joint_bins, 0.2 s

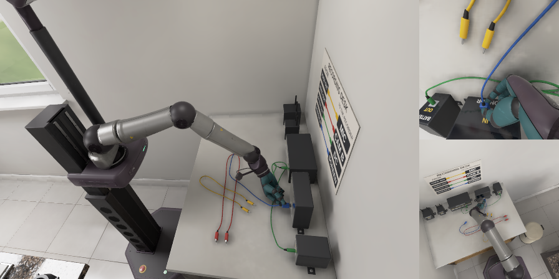R joints -10 81 2 57 -79 41 -59, 754 -38 40, 68 -73 -9, -5 8 -100, 0, tips 15 35 124, 16 55 125, 7 44 64, -10 43 57, -22 42 52. Torso joints 806. Base. Camera 693 -554 911, -24 70 -68, 97 16 -18

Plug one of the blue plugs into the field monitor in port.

128 129 129 126 129 129 126 0 128 128 128 128 128 128 128 129 127 128 128 127 128 128 128 128 128 128 128
